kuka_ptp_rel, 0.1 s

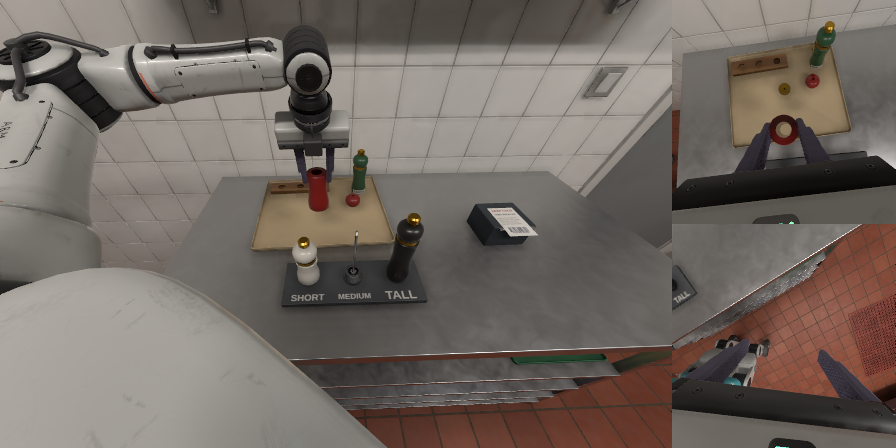R joints -21 126 41 98 -55 98 -150, 396 -351 324, 0 0 -100, 0 -100 0, 128. L joints 120 61 -108 110 83 -92 -94, 494 363 218, 31 25 -92, 64 -77 0, 46. Torso joints 390. Base. Head 36 43. Camera 137 49 504, 59 43 -68, 59 -81 0

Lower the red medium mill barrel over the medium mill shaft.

L: PTP_REL {A1 0.65, A2 -2.14, A3 1.49, A4 1.26, A5 1.91, A6 -1.67, A7 3.13}
L: GRIP(35.5)
